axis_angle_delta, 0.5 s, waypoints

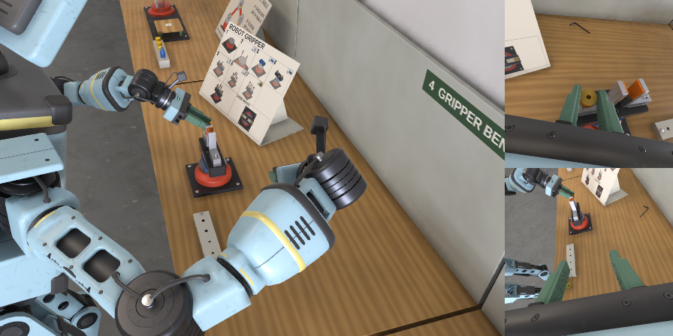R 462 -397 370, 24 77 -59, 95 -30 1, 60. L 554 120 166, 65 -50 -57, -61 -79 1, 24. Base. Camera 12 -927 938, 44 64 -63, 83 -56 1

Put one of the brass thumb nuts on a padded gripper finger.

right position: 0.0 0.0 0.0
left position: 0.0 0.0 -1.3; gripper: 0.0
base: 0.0 0.0 0.0
